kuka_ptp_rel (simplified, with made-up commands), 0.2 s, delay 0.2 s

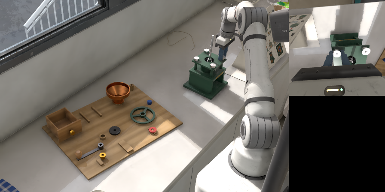R joints 47 49 71 1 59 -53, 519 -484 181, 2 1 -100, -10 100 0, 25. Torso joints 536. Base. Camera -281 953 1233, 52 -57 -64, -73 -69 2

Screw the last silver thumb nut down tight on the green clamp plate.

PTP_REL {A1 0.05, A2 0.08, A3 -0.15, A4 0.26, A5 0.16, A6 23.38}
GRIP(0.0)
